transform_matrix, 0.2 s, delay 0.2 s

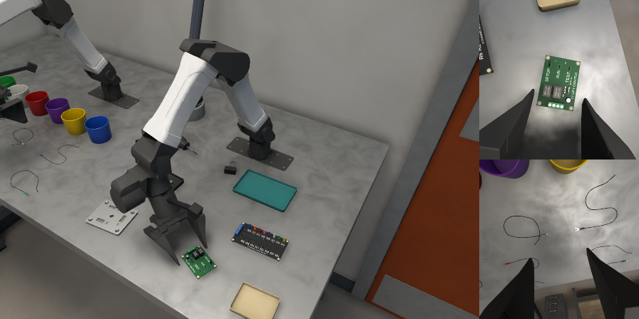R 397 -296 968, 1 3 -100, 2 100 3, 75. L 452 342 865, 17 48 -86, 93 -37 -3, 68. Camera 800 672 1549, -65 -38 -66, -52 86 1
right matrix: -1.000 0.024 0.007 0.397 0.024 0.999 0.033 -0.296 -0.006 0.033 -0.999 0.968; gripper: 0.075
left matrix: 0.332 0.928 0.169 0.452 0.794 -0.372 0.481 0.342 0.509 -0.025 -0.860 0.865; gripper: 0.068

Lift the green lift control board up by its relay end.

left matrix: 0.326 0.927 0.186 0.454 0.793 -0.375 0.480 0.343 0.514 -0.009 -0.858 0.864; gripper: 0.039
